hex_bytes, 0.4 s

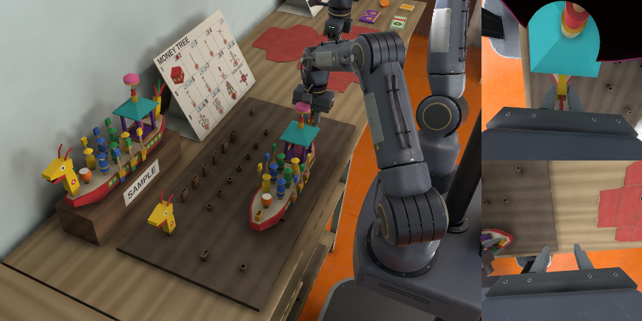R 294 722 1381, -1 100 1, 44 0 90, 48. L 210 853 1163, 0 100 -2, -90 0 44, 22. Base. Camera 1746, 0 65 76, 100 0 0

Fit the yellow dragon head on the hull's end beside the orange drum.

80080080080080080090E8077FA7AC800800800B90800800800
